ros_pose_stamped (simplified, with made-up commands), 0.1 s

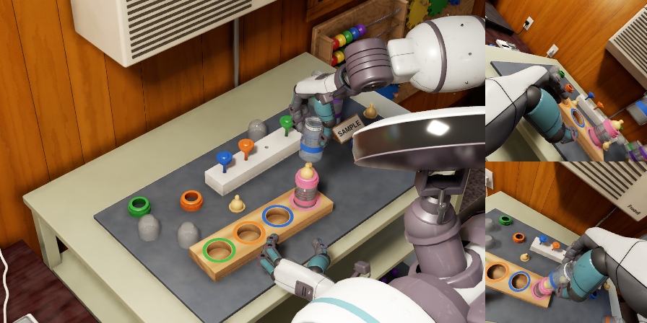R 621 -279 256, 0 0 -100, 99 -12 0, 45, tips 22 23 153, 30 88 155, 6 88 154. L 513 -131 91, 70 -67 -23, -69 -72 0, 69, tips 21 -13 153, 30 -102 155, 6 -102 155. Base. Camera -217 691 1269, 56 -51 -66, -67 -74 1
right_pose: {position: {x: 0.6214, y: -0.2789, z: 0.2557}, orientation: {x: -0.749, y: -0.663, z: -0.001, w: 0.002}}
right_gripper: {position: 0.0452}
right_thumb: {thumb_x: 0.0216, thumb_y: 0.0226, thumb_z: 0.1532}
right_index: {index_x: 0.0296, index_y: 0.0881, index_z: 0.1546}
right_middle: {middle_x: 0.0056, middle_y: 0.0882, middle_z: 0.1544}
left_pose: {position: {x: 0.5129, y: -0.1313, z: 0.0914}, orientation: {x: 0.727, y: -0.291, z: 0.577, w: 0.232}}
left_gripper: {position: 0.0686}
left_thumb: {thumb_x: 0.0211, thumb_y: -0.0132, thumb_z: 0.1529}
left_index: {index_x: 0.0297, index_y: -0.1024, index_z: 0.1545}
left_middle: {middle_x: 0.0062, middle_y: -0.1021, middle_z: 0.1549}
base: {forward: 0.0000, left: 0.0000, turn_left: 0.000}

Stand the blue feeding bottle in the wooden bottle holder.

right_pose: {position: {x: 0.6294, y: -0.2279, z: 0.2486}, orientation: {x: -0.734, y: -0.679, z: 0.000, w: 0.002}}
right_gripper: {position: 0.0303}
right_thumb: {thumb_x: 0.0221, thumb_y: 0.0289, thumb_z: 0.1523}
right_index: {index_x: 0.0295, index_y: 0.0840, index_z: 0.1540}
right_middle: {middle_x: 0.0055, middle_y: 0.0862, middle_z: 0.1544}
left_pose: {position: {x: 0.5128, y: -0.1313, z: 0.0915}, orientation: {x: 0.727, y: -0.292, z: 0.576, w: 0.233}}
left_gripper: {position: 0.0688}
left_thumb: {thumb_x: 0.0212, thumb_y: -0.0132, thumb_z: 0.1528}
left_index: {index_x: 0.0297, index_y: -0.1021, index_z: 0.1549}
left_middle: {middle_x: 0.0063, middle_y: -0.1025, middle_z: 0.1550}
base: {forward: 0.0000, left: 0.0001, turn_left: 0.000}
